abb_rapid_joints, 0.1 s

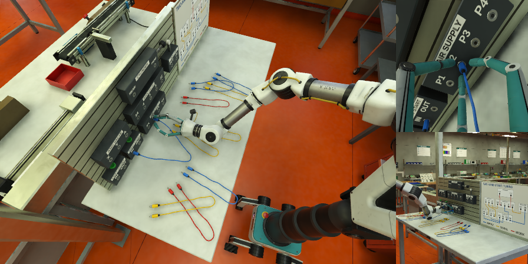R joints 61 33 -110 66 -39 -53 -42, 821 -208 82, 99 -6 -14, -14 1 -99, 31, tips 0 -22 199, 19 11 199, -19 11 199. Torso joints 474. Base. Camera 480 235 899, 14 -47 -87, -95 -31 2
MoveAbsJ [60.6,33.1,-110.4,66.0,-39.3,-52.8,-41.6], vmax, fine, tool0;
g_MoveTo 31.0;
Set_thumb [0.0,-21.6,198.7];
Set_index [18.8,11.3,198.9];
Set_middle [-19.1,11.3,199.2];
Set_torso [474.2];
Set_base [0.0,0.0,0.0];

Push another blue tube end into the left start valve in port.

g_MoveTo 35.1;
Set_thumb [0.0,-24.1,199.6];
Set_index [20.7,12.0,199.2];
Set_middle [-20.1,11.8,199.2];
Set_base [0.2,0.0,0.0];
